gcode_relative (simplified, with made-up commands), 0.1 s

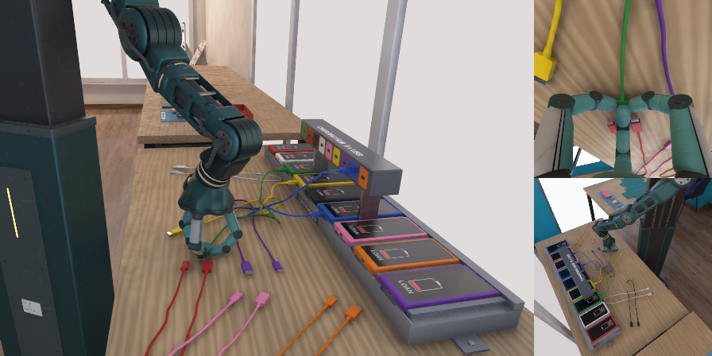R -94 -345 -2, -13 0 -99, -46 -89 6, 9, tips 0 -19 135, 14 8 135, 3 -2 127. Base. Camera -693 -624 412, 90 25 -36, 28 -96 4

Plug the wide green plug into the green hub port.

G91 G1 X0.1 Y0.0 Z0.4 A0.1 B-0.4 C0.0 S0.0
